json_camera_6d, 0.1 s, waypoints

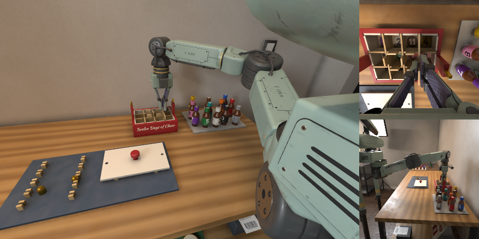R -78 -62 740, -3 87 50, 96 -11 25, 3. Base. Camera 418, 3 -87 -50
{"arm": {"position": [-0.078, -0.062, 0.740], "rotation": [-0.270, -0.488, 0.830, 0.962, -0.112, 0.247], "gripper": 0.003}, "base": [0.000, 0.000, 0.000]}

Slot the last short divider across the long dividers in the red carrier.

{"arm": {"position": [-0.079, -0.043, 0.751], "rotation": [-0.271, -0.489, 0.830, 0.962, -0.111, 0.248], "gripper": 0.000}, "base": [0.000, 0.000, 0.000]}
